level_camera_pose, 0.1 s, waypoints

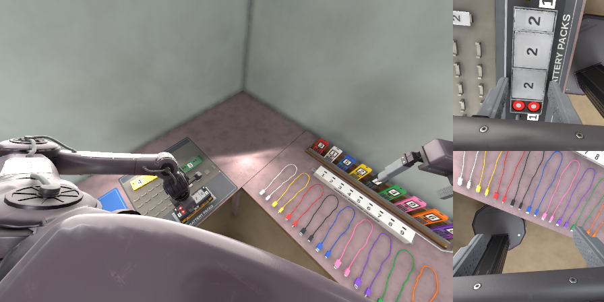R 429 353 157, 0 100 0, 94 0 -34, 110. L -171 717 228, 0 100 0, 67 0 -74, 50. Base. Head 20 54. Camera 1609, 0 81 58, 100 0 0
R607588289500600500594500466110 L457679307500600500567500426050 B500500500 E500500

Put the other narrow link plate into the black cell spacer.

L457676308500600500567500426050 E498499
